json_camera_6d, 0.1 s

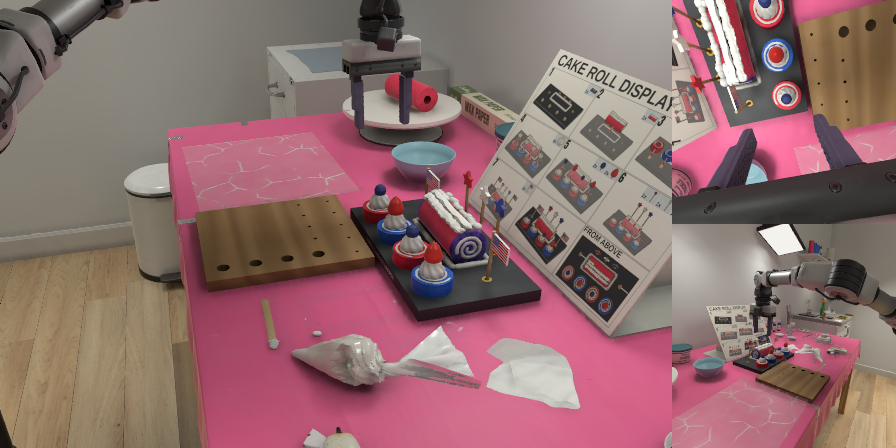R 72 -166 1039, 4 92 40, -96 14 -22, 63. Base. Camera 1280, -1 -89 -46
{"arm": {"position": [0.072, -0.166, 1.039], "rotation": [0.262, 0.378, -0.888, -0.964, 0.140, -0.225], "gripper": 0.063}, "base": [0.000, 0.000, 0.000]}

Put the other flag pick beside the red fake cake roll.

{"arm": {"position": [0.062, -0.172, 1.033], "rotation": [0.261, 0.377, -0.889, -0.964, 0.141, -0.224], "gripper": 0.069}, "base": [0.000, 0.000, -0.001]}
